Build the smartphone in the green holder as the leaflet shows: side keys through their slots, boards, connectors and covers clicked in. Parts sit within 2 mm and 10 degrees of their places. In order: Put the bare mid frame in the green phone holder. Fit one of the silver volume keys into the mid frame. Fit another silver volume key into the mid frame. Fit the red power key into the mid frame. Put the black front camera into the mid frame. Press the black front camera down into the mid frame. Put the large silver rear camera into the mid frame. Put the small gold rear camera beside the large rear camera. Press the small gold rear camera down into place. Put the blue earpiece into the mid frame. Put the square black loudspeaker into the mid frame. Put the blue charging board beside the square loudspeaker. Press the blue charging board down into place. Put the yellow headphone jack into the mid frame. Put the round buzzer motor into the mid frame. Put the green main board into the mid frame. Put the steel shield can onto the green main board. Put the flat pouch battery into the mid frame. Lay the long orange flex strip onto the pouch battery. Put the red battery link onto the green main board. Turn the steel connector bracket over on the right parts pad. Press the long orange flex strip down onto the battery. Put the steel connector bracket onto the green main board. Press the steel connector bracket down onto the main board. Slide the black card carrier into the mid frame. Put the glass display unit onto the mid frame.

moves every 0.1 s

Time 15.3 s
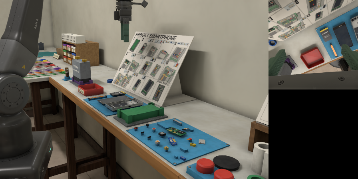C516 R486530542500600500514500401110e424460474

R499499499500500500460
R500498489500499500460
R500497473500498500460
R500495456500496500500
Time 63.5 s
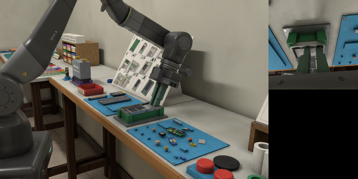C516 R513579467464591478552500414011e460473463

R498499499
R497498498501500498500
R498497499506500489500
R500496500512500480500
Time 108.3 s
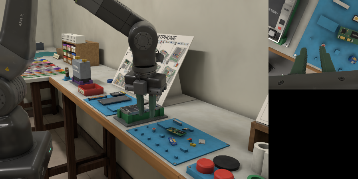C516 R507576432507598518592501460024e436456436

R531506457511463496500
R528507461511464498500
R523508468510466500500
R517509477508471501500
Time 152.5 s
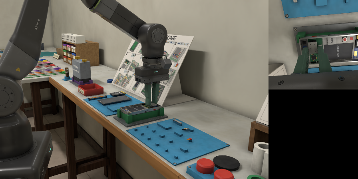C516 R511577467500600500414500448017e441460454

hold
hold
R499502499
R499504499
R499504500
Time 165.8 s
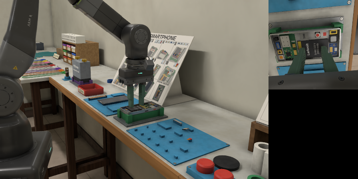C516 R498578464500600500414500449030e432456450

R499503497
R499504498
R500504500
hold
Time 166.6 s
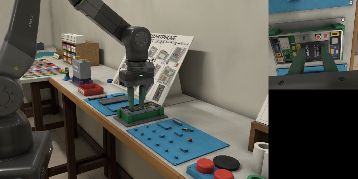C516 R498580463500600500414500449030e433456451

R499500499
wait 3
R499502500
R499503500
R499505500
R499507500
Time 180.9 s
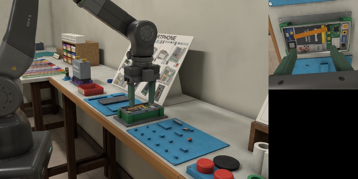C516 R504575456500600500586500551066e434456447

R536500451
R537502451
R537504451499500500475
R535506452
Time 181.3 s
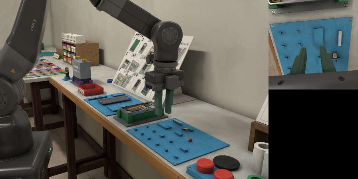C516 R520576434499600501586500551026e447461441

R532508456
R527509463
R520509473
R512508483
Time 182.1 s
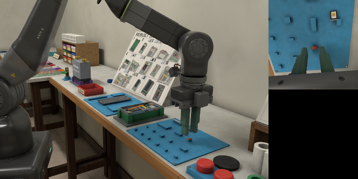C516 R534581416500600500586500551022e460469433

R499500500
R499507501
R499512501
R499511501
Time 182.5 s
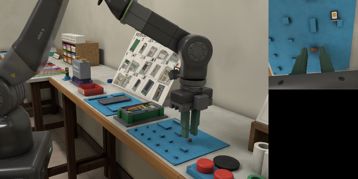C516 R534583416500600500586500551022e462470433

R499507500
R499503500
R499501500
R499500500500500500490
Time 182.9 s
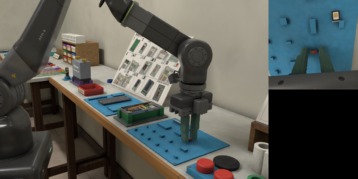C516 R534586416500600500586500551022e463470433

hold
hold
hold
R498499500
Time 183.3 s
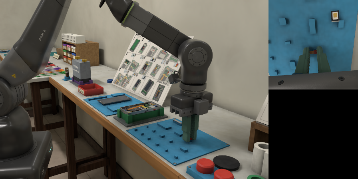C516 R534586416500600500586500551014e463470433

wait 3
R498494500
R497489502
R493485510
R488484521
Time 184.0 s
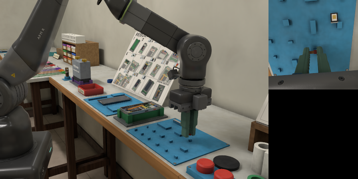C516 R533582418500600500586500551014e460468434

R480484535
R474485546
R471488551
R471491551
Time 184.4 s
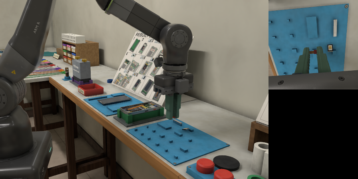C516 R523576436500600500586500551014e449462442

R471494552
R472497551
R474500545
R478502537
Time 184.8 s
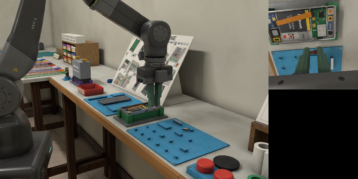C516 R511575457500600500586500551014e440458449

R485505526
R490507516
R495505507
hold
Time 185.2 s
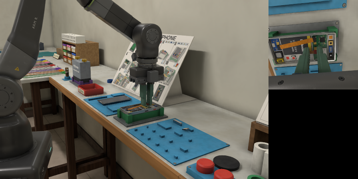C516 R507577465500600500586500551014e438458452

hold
hold
R500501500
R500503500
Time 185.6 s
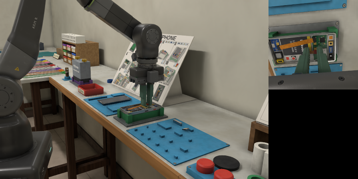C516 R507578465500600500586500551014e438458452

R499504500
R499503499
R499502499
R499501500500500500504
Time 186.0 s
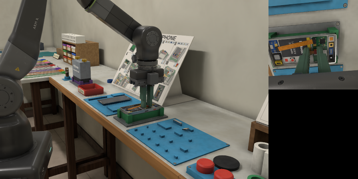C516 R507579465500600500586500551014e439459453

R499500500
hold
hold
hold
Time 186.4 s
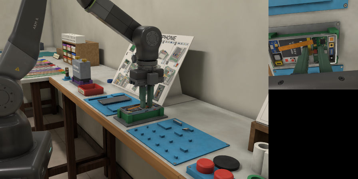C516 R507579465500600500586500551017e439459453

hold
hold
R500498500
R500496500
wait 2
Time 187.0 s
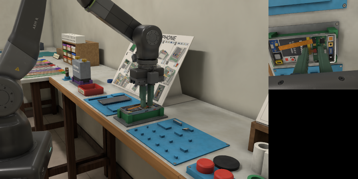C516 R507578466500600500586500551018e439459453

hold
R499499500500500500483
hold
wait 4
R500500499
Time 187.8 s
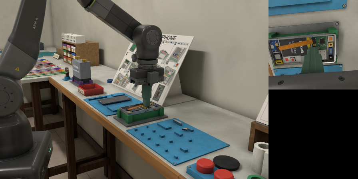C516 R507578466500600500586500551000e439459453

R500500498
R500501497
R499502498
R499504500
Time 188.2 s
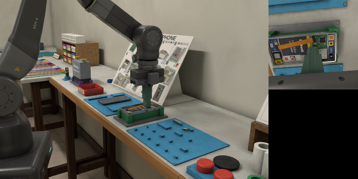C516 R507579465500600500586500551000e439459453

R499506500
R499509500
R499511500
R499513500
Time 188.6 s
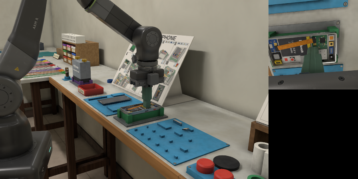C516 R507579465501600500586499551000e440459453

hold
R499510500
R499504500
R499501500
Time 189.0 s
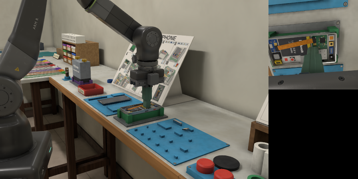C516 R507579465500600500586500551000e439459453

R499500500
hold
hold
R499496500
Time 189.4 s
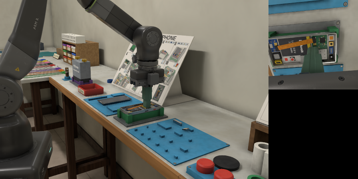C516 R507579465500600500586500551000e439459453

R500492499
R509489493
R519491485500500499514
R531497476
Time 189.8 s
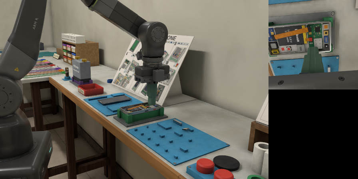C516 R513576461500600500586500552000e440459451

R538503470500500500500
R538507471
R532508475
R523508482
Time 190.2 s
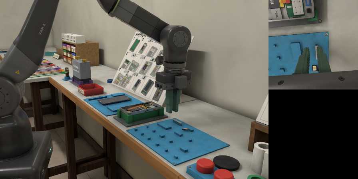C516 R528579449500600500586500551014e452465448

R515508488
R507505494
hold
hold
hold
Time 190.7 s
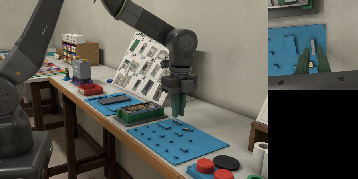C516 R531581447500600500586500551014e456467447

R499506500
R499513500
R499512500
R499507500
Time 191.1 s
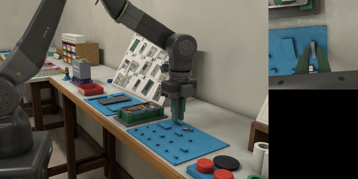C516 R531585447500600500586500551014e458468448

hold
R500501499
R500500499500500500493
hold
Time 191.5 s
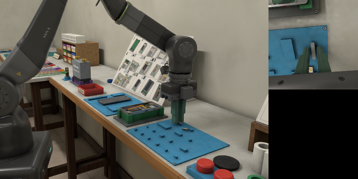C516 R531586447500600500586500551014e459469448

hold
hold
hold
hold
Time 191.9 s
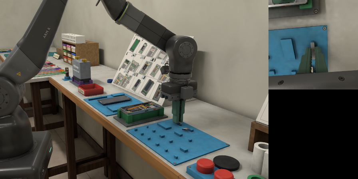C516 R531586447500600500586500551006e459469448

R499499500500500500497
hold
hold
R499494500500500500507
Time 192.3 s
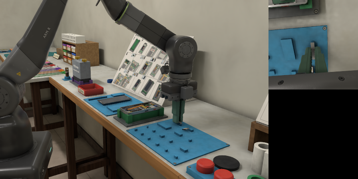C516 R531585447500600500586500551006e459469448

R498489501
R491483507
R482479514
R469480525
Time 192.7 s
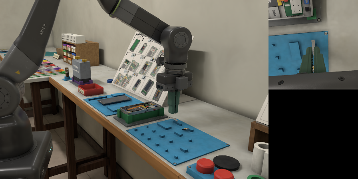C516 R526578451500600500586500551003e453465448

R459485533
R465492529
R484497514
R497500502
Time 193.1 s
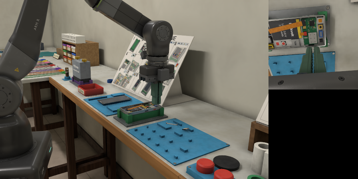C516 R515575461500600500586500551003e442460451

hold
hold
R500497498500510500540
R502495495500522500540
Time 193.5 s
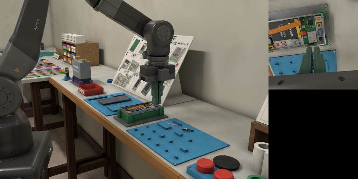C516 R515575460500600500591500542005e442460451

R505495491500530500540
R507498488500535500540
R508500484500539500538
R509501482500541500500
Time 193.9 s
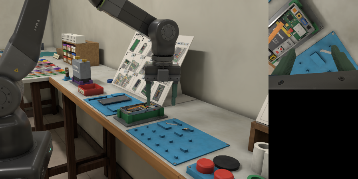C516 R519574454499600500599501489075e444460449

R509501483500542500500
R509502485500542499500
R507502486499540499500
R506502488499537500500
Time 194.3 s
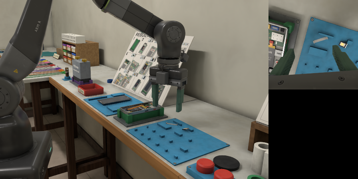C516 R522575448500600500575500434075e447462447

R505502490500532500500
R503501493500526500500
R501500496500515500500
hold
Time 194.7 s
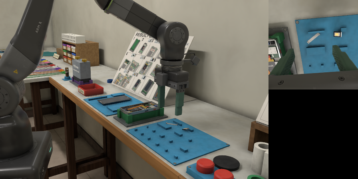C516 R524576445500600500551500414075e449462446

hold
hold
R502508501500494499467
R504517501500487499500
R504520501500484500500
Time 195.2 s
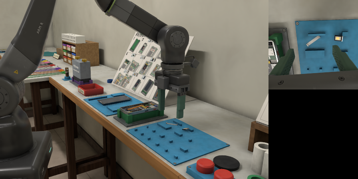C516 R525579446500600500559500419075e452464446

R502516501500486500500
R501509501500492500500
R499502500500497500500
hold
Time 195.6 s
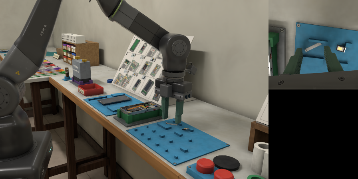C516 R526584446500600500569500428042e455466447

hold
hold
hold
R500504500
R500508500
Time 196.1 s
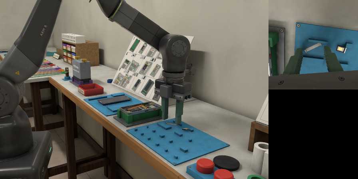C516 R526585446500600500569500428042e455466447

R500508500
R500505500
R499503500
hold
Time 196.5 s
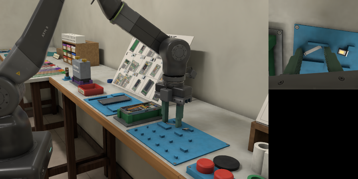C516 R526588446500600500569500428042e457467447

hold
R499499500500500500492
hold
hold
hold
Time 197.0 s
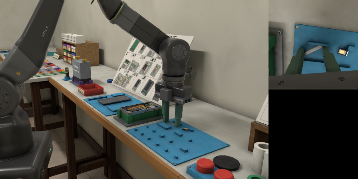C516 R526587446500600500569500428036e457467447

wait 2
R499498500
R499495500
R499491500
R499490500
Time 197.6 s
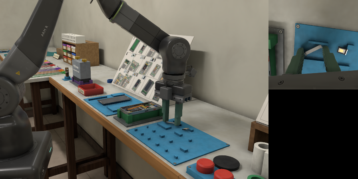C516 R526586446500600500569500428036e456466447

R500493500
hold
hold
hold
R499498499
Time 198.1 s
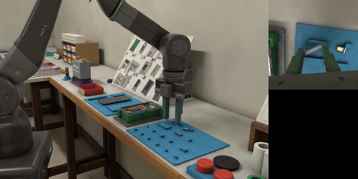C516 R526584446500600500569500428036e455466447

R499495498500498500500
R500491492500489500500
R501489483500479500500
R503492472500471499500
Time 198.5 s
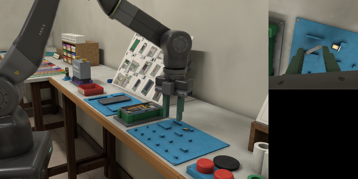C516 R526581442500600500580500440036e454465445

R505497464500466499500
R505502464500463500500
R504506470500463500500
R502508480500467500500
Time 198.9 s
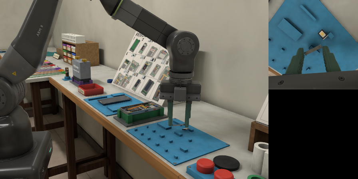C516 R529582428500600501599500489036e456466439

R500509489500474500500
R500508495500485500500
R499505498
R499502500
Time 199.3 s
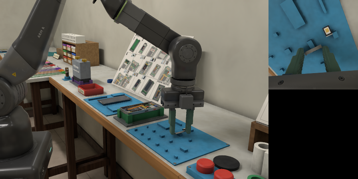C516 R529585425500600501599500514036e459468437

R499501501
hold
R499500500500500500508
hold
hold
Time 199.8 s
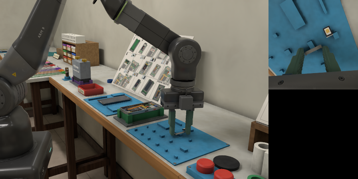C516 R529586425500600501599500514036e459468437

hold
hold
hold
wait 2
R499497500503498500500
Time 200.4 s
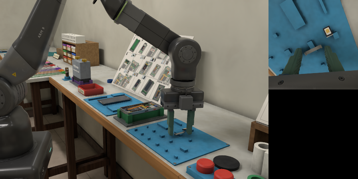C516 R529586425500600501599500514044e459468437

R499494501506496501500
R500493500510494502500
R499494501513493503500
R499496501516492503500
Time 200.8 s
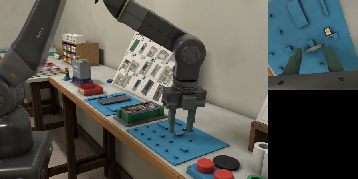C516 R529583425497599514598500522044e460468434

R499498501518490504500
R500499500518490506500
R499500501518490507500
R499499501518490507500
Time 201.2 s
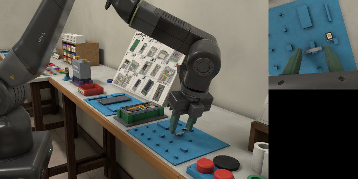C516 R529583425485591539593500536044e467474426

R499499501517490507500
R499499501516491507500
R499500501514492507500
R499501500510494506500
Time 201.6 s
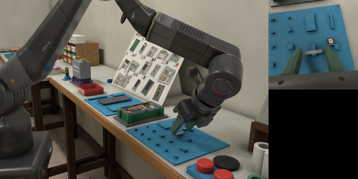C516 R529583425470577556587500548044e476483420

R499503501507495504500
R498503501504498502500
R498504501
R499503501500500500500
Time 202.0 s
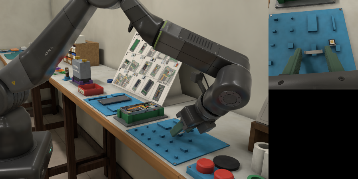C516 R529585426464572559585500552044e479487419

hold
R500501500
R499500500500500500490
hold
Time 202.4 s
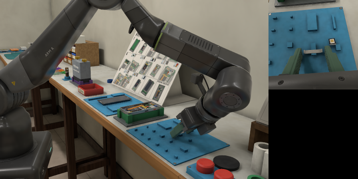C516 R529586426464572559585500552044e480488419

hold
hold
hold
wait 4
R499498501
